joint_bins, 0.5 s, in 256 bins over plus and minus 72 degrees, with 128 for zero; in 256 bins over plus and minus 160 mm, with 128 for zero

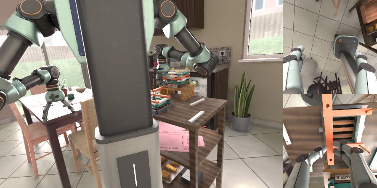R joints -7 44 128 47 -111 -3, 351 -340 162, 0 0 -100, 87 50 0, 13, tips 0 -15 145, 12 15 147, -12 15 146. L joints -29 35 138 31 -102 116, 259 299 101, 0 0 -100, 0 -100 0, 126, tips 0 75 145, 12 -74 147, -12 -74 147. Torso joints 810. Base. Camera -593 58 385, 94 -24 -26, -27 -96 -9

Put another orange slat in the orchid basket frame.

126 128 127 128 131 128 1 128 128 128 128 128 128 128 128 128 128 128 128 128 128 128 255 128 128 128 128 128 128 128 128 128 128 128 128 128
